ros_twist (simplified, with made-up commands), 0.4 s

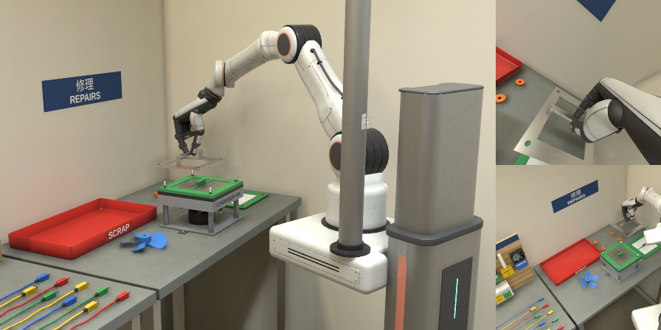R 818 -23 161, -1 0 -100, 94 34 -1, 0, tips 22 53 176, 23 81 178, 10 64 89, -15 60 79, -32 59 72. Base. Camera -953 1188 605, 75 -62 -23, -64 -77 0

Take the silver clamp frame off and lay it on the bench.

twist: {linear: {x: 0.142, y: -0.076, z: -0.159}, angular: {x: 0.00, y: 0.00, z: 0.00}}
gripper: {position: 0.000}
thumb: {thumb_x: 0.000, thumb_y: 0.000, thumb_z: 0.000}
index: {index_x: 0.000, index_y: 0.000, index_z: 0.000}
middle: {middle_x: 0.000, middle_y: 0.000, middle_z: 0.000}
ring: {ring_x: 0.000, ring_y: 0.000, ring_z: 0.000}
little: {little_x: 0.000, little_y: 0.000, little_z: 0.000}
cmd_vel: {linear: {x: 0.000, y: 0.000}, angular: {z: 0.000}}
